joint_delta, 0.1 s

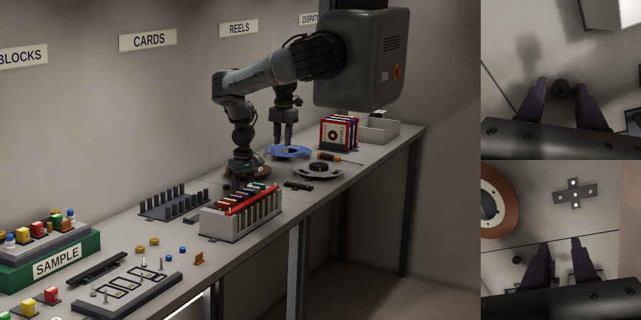R joints 100 50 -121 126 -67 -8 73, 361 -239 1032, 0 0 -100, -100 0 0, 31. L joints 70 -11 -113 59 -64 -7 132, 432 -84 871, 0 0 -100, 50 87 0, 42. Torso joints 563. Base. Camera -679 1799 1626, 49 -82 -28, -86 -52 1

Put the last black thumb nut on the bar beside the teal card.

L493495495489504496496500 B500500500
